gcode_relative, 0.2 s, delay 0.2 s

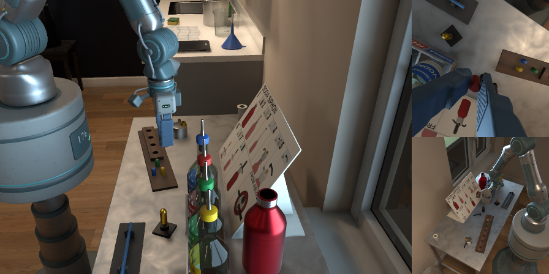R 441 -137 217, 0 1 -100, -29 96 1, 14. Base. Camera 581 -978 707, -4 87 -50, 100 3 -1

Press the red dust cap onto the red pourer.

G91 G1 X16.1 Y-35.0 Z40.8 A0.0 B0.0 C0.0 S0.3
